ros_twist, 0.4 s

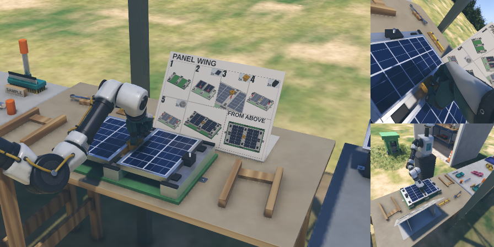R 550 -401 72, -2 -1 -100, 92 39 -2, 8, tips 18 30 107, 18 64 108, 7 43 74, -10 40 64, -22 40 59. Base. Camera -528 -1087 811, 80 38 -47, 44 -90 2

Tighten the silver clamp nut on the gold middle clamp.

twist: {linear: {x: 0.005, y: 0.001, z: -0.004}, angular: {x: 0.01, y: -0.02, z: 0.68}}
gripper: {position: 0.000}
thumb: {thumb_x: 0.000, thumb_y: 0.012, thumb_z: 0.000}
index: {index_x: 0.002, index_y: -0.019, index_z: 0.000}
middle: {middle_x: 0.000, middle_y: 0.000, middle_z: 0.000}
ring: {ring_x: 0.000, ring_y: 0.000, ring_z: 0.004}
little: {little_x: 0.000, little_y: 0.000, little_z: 0.000}
cmd_vel: {linear: {x: 0.000, y: 0.000}, angular: {z: 0.000}}
